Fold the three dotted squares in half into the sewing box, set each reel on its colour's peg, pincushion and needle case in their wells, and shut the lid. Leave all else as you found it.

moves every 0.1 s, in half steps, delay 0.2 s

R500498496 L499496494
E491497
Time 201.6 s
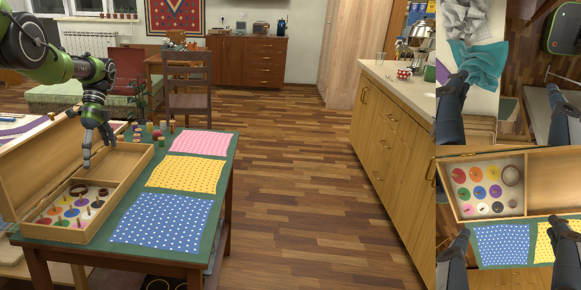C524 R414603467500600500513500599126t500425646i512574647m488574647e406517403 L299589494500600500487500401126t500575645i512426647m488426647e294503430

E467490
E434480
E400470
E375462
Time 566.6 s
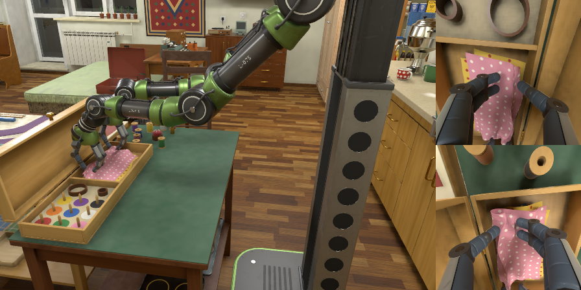C524 R398632546499600499599501486030t500476646i512523647m488523646e503567551 L391632501498600500401498514031t500524646i512477647m488477647e490565468

R524452501 L529454494t500503500
R539450503t500494500i500506500m500506500 L545452490t500506500i500494500m500494500
R549452502t500497500i500504500m500503500 L555450489t500503500i500497500m500497500
R549456502t500495500i500505500m500505500 L555456489t500505500i500495500m500495500
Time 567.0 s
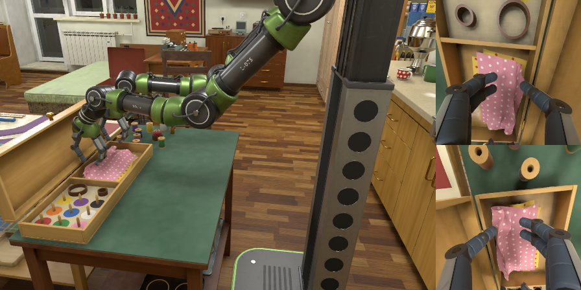C524 R402625546500600499599500486040t500471646i512528647m488528647e506570551 L394624500499600500401499514040t500529646i512472647m488472647e494569467

R543464502 L547464492
R529476502 L531476494
hold
hold
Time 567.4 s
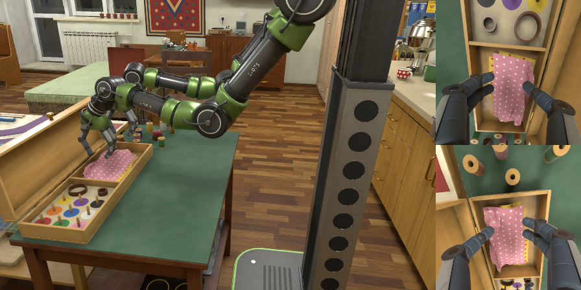C524 R409618546499600499599500486049t500466646i512532647m488532647e512574551 L403618498499600500401499514049t500534646i512468647m488468647e501574465

hold
hold
hold
R521496509500502500500 L501498504
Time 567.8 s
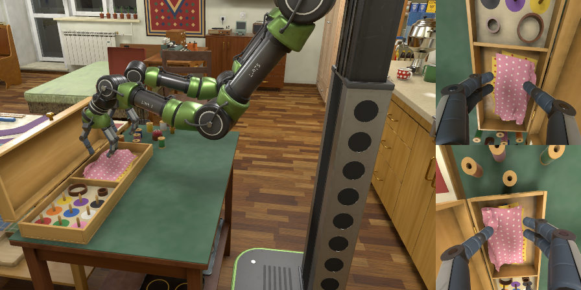C524 R409618546500600499599500486050t500466646i512532647m488533647e512574551 L403618498499600500401499514049t500534646i512467647m488467647e501574465

R541496521500504500500 L501498506500498500500
R565496534500506500500 L499498510
R580496542500508500500 L500498512
R595496548500510500500 L498498516500498500500
R602496553502512500500 L498498516500496500500t500499500i500501500m500501500
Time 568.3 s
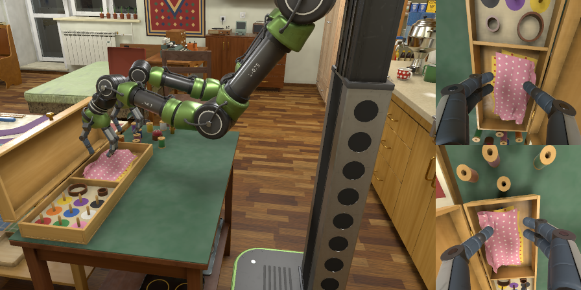C524 R416617550500600499599500484050t500466646i512532647m488533647e520579553 L403618499500600500401500514050t500534646i512467647m488467647e501574466

R606496557502512500500 L498498518
R607496561502514498500 L498498518500496500500
R603496561500514498500 L497498521500496500500
R599498564500516498500 L497498521
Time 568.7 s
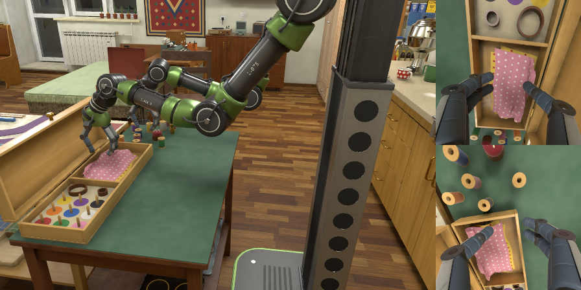C524 R433617559499600500597501477050t500466646i512532647m488533647e536586556 L402618502500600500401500512048t500533646i512468647m488468647e499573467

R593498564500518498500 L497498521500496500500
R590500569502520498500 L497498521500496502500
R588500573502526500500 L497498521500494502500
R591502579502530500500 L497498521t500498500i500501500m500501500
